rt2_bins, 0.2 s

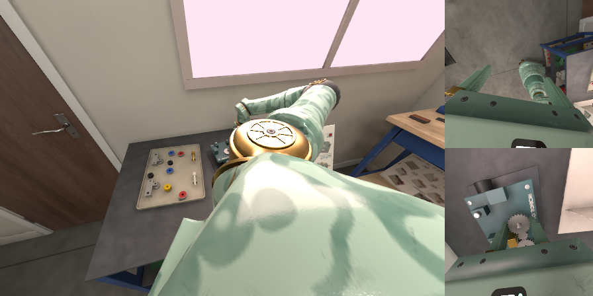R 130 -668 82, 0 1 -100, -59 81 1, 43. L 467 334 424, 1 0 -100, 0 -100 0, 110. Base. Head -74 42. Camera 67 -81 597, 20 -71 -67, -96 -27 0

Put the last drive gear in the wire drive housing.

0 128 128 122 128 128 128 180 128 128 128 128 128 128 0 128 128 128 128 128
